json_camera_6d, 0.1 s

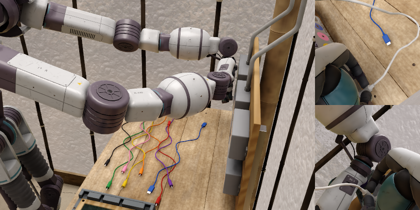R 318 -117 1351, 49 28 83, 16 -96 24, 0, tips 25 44 134, 28 70 135, 8 55 79. L 340 -38 1511, 36 56 75, 24 -83 50, 0, tips 24 -43 133, 27 -70 135, 9 -56 79. Base. Camera 872, 0 -85 -52
{"right": {"position": [0.318, -0.117, 1.351], "rotation": [-0.859, -0.012, 0.513, 0.155, -0.959, 0.237], "gripper": 0.000, "thumb": [0.025, 0.044, 0.134], "index": [0.028, 0.070, 0.135], "middle": [0.008, 0.055, 0.079]}, "left": {"position": [0.340, -0.038, 1.511], "rotation": [-0.900, -0.001, 0.435, 0.245, -0.828, 0.504], "gripper": 0.000, "thumb": [0.024, -0.043, 0.133], "index": [0.027, -0.070, 0.135], "middle": [0.009, -0.056, 0.079]}, "base": [0.000, 0.000, 0.000]}

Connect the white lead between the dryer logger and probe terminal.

{"right": {"position": [0.322, -0.116, 1.348], "rotation": [-0.858, -0.011, 0.514, 0.154, -0.959, 0.237], "gripper": 0.000, "thumb": [0.028, 0.068, 0.119], "index": [0.032, 0.048, 0.120], "middle": [0.009, 0.055, 0.079]}, "left": {"position": [0.344, -0.037, 1.509], "rotation": [-0.897, 0.002, 0.442, 0.247, -0.826, 0.506], "gripper": 0.000, "thumb": [0.026, -0.055, 0.128], "index": [0.030, -0.058, 0.128], "middle": [0.009, -0.056, 0.079]}, "base": [0.000, 0.000, 0.000]}
